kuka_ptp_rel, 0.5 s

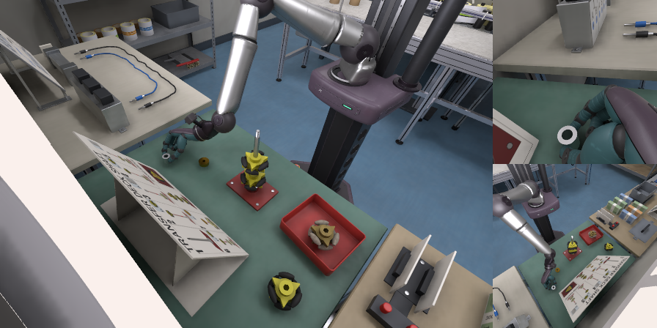R joints 36 71 30 91 37 -48 15, 680 -201 25, 70 9 -71, 12 -99 0, 10, tips 15 28 124, 15 63 125, 7 44 70, -10 40 61, -21 40 55. Torso joints 697. Camera 852 410 655, -44 -51 -74, -79 61 4

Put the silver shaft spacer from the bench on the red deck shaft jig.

PTP_REL {A1 2.85, A2 -14.17, A3 4.85, A4 15.36, A5 3.91, A6 -1.11, A7 -0.93}
GRIP(0.0)
SET_middle({middle_x 0.1, middle_y 0.2, middle_z -3.7})
SET_ring({ring_x 0.1, ring_y 0.9, ring_z -3.5})
SET_little({little_x -0.7, little_y 0.6, little_z -2.7})
